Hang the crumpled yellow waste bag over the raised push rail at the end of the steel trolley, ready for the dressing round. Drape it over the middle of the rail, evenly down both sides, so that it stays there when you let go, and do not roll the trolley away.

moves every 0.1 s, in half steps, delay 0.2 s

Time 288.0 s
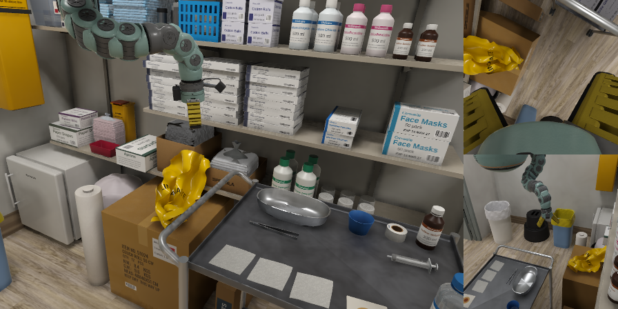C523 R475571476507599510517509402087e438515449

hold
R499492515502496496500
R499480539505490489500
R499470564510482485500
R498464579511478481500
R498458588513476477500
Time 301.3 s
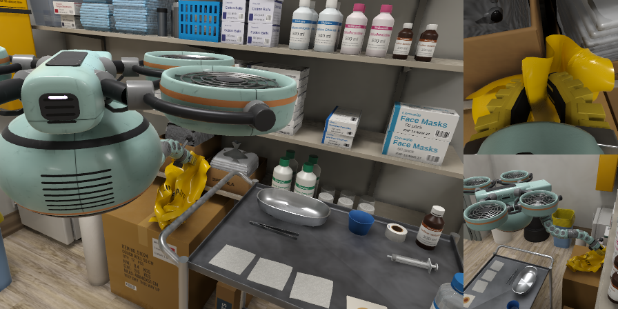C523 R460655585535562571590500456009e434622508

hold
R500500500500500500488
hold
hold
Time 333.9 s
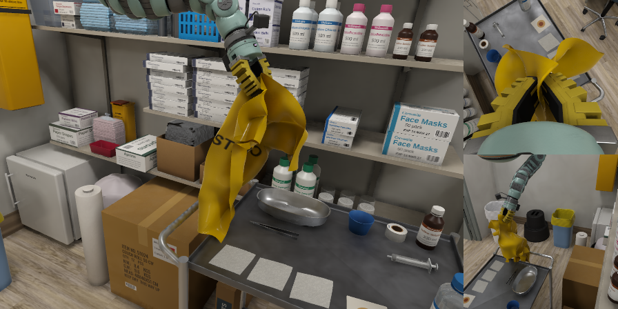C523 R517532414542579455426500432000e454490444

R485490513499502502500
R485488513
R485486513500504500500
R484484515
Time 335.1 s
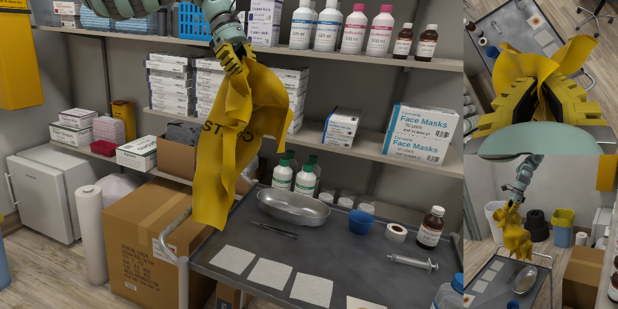C523 R507524422540578453424500435000e446489441

R493492506
hold
hold
hold
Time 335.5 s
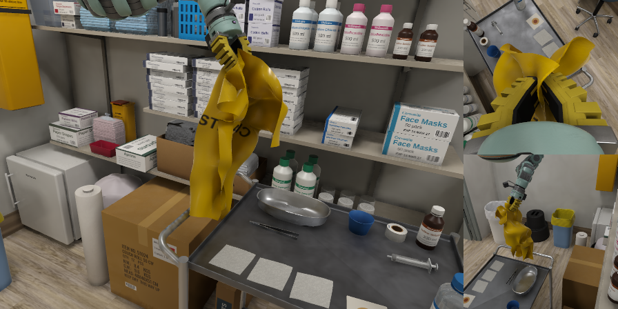C523 R505521424540578452424500435000e445489441

hold
hold
hold
hold
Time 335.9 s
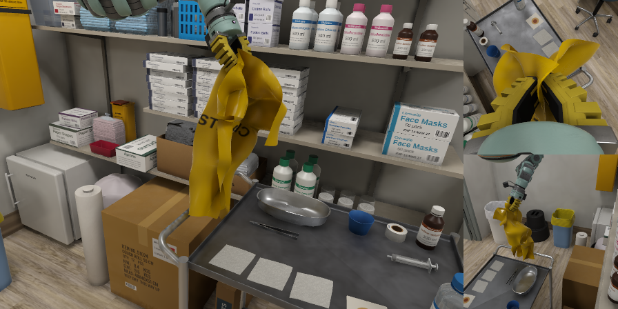C523 R505521424540578452424500435000e445489441

hold
hold
hold
hold
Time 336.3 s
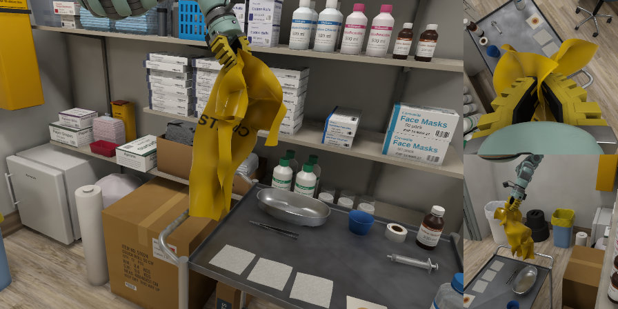C523 R505521424540578452424500435000e445489441

hold
hold
hold
hold
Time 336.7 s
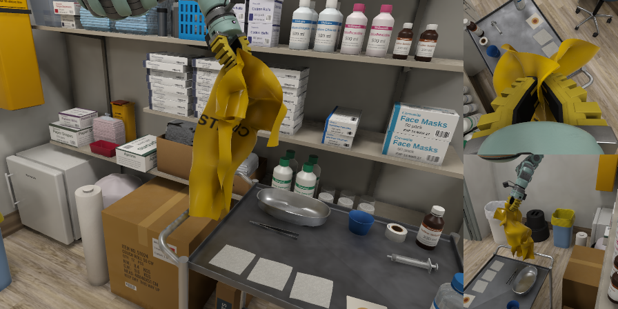C523 R505521424540578452424499435000e445489441

hold
hold
hold
hold
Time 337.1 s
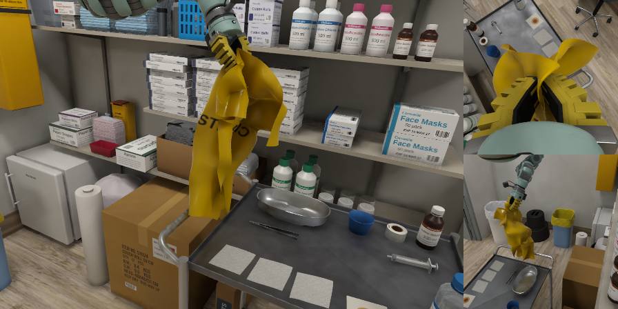C523 R505521424540578452424499435000e445489441

hold
hold
hold
hold
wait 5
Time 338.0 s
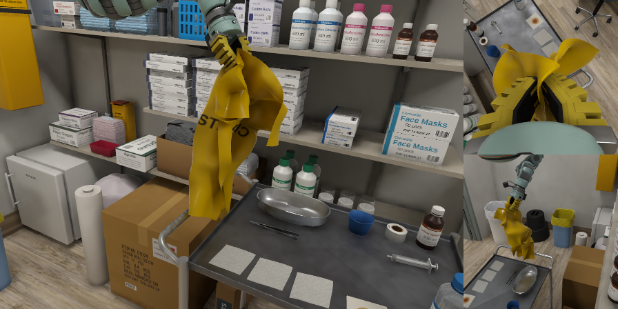C523 R505521424540578452424500435000e445489441

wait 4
R506502501500494500500
R512502499500490500500
R516500499500484500500
R521500499500482500500
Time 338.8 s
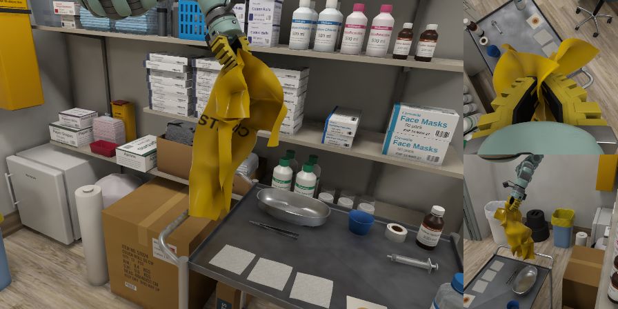C523 R506522424541579453425499434000e445489441

R521500499500482500500
R522500500501480498500
R521500499501480498500
R519502498500482500500
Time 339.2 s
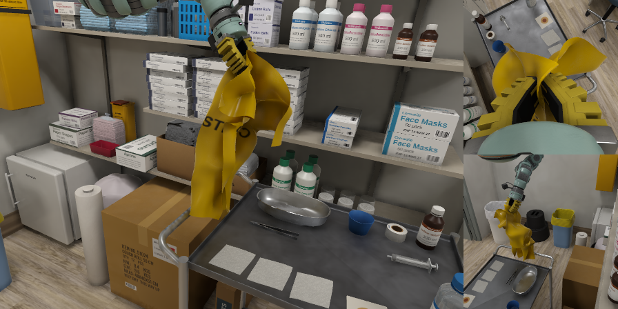C523 R510522423546579459434499425000e446488439

R520502500500480500500
R520502500502480501500
R516502499500484500500
R513502500500486500500
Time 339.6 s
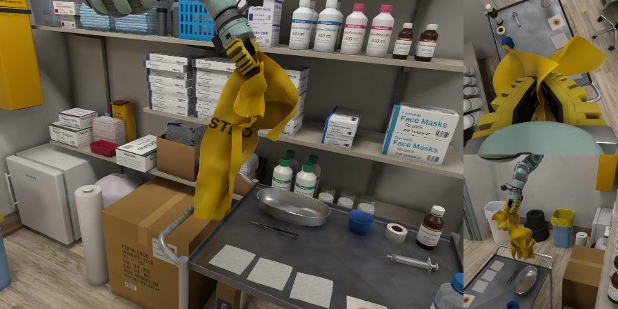C523 R514522423551579466445500416000e447488438

R508500502
hold
hold
hold
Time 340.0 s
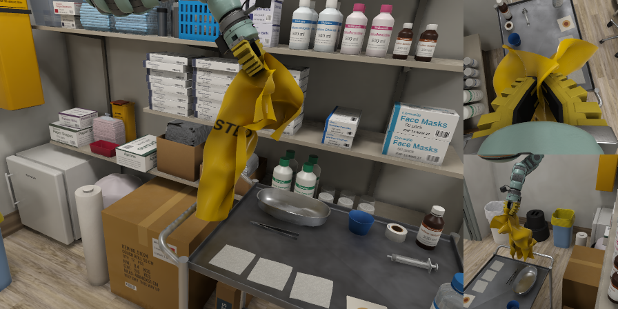C523 R516523423554579471452500412000e448487438

hold
hold
hold
hold
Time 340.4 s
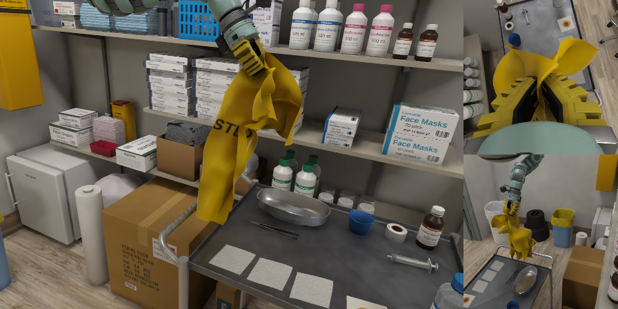C523 R516523423554579471452500412000e448487438

hold
hold
hold
hold
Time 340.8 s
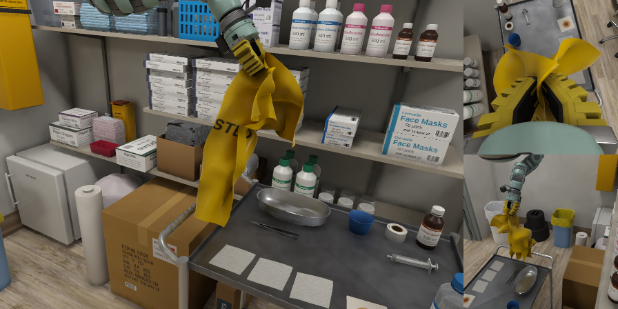C523 R516522423554579470452500412000e448487438

hold
hold
hold
hold
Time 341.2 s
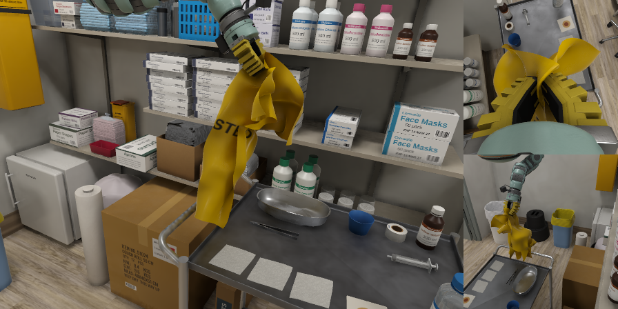C523 R516522423554579470452500412000e448487438

hold
hold
hold
hold
